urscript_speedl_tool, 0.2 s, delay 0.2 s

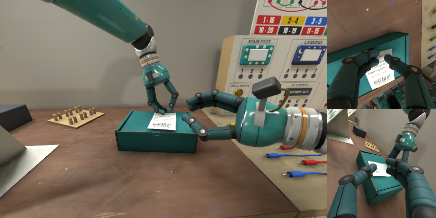R 63 105 246, -81 9 58, 45 -53 72, 18, tips 0 -18 146, 12 17 147, -12 17 147. L 11 154 382, 32 94 -11, 88 -34 -32, 9, tips 0 14 145, 12 -12 146, -12 -12 146. Base. Head 0 22. Camera 1080, 0 37 93, 100 0 0

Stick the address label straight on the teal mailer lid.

speedl(in_tool([0.000, 0.000, 0.000, 0.00, 0.00, 0.00]), a=5) # right
rq_move(217) # right
set_thumb([0.000, 0.000, 0.000]) # right
set_index([0.000, 0.000, 0.000]) # right
set_middle([0.000, 0.000, 0.000]) # right
speedl(in_tool([0.000, 0.000, 0.000, 0.00, 0.00, 0.00]), a=5) # left
rq_move(202) # left
set_thumb([0.000, 0.000, 0.000]) # left
set_index([0.000, -0.007, 0.000]) # left
set_middle([0.000, 0.000, 0.000]) # left
set_base([0.000, 0.000, 0.00])
set_head([0.00, 0.00])
